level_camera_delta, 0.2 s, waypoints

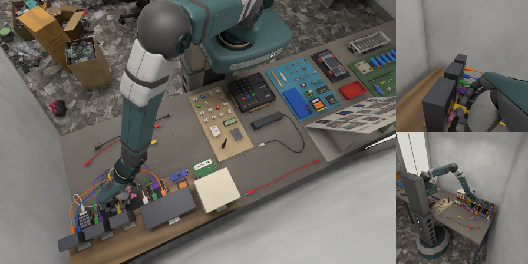R -245 747 13, 15 83 -53, -96 0 -27, 1, tips 18 34 107, 19 56 109, 7 45 63. Base. Camera 1690, 3 93 38, 100 -3 0

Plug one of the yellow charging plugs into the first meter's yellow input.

R499501501500500500499t503523484i505478483m500500501 B500500500
